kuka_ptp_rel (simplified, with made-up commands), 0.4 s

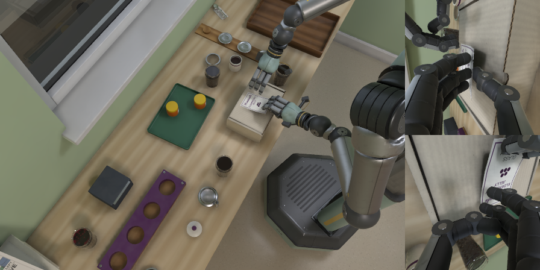R joints 72 9 -109 72 -41 9 43, 492 110 111, -12 49 -86, -32 80 50, 0, tips 0 21 109, 23 28 146, 0 17 146, -23 23 147. L joints -31 14 -40 112 48 -13 7, 392 145 112, 88 10 -46, -45 -15 -88, 0, tips 0 6 148, 23 -11 146, 0 -7 146, -23 -11 147. Torso joints 871. Base. Camera 57 777 1288, 32 -27 -91, -65 -76 0

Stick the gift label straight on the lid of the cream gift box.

R: PTP_REL {A1 -1.39, A2 -4.17, A3 0.47, A4 -2.79, A5 -0.15, A6 -1.27, A7 1.00}
R: SET_thumb({thumb_x 0.0, thumb_y 0.0, thumb_z 1.5})
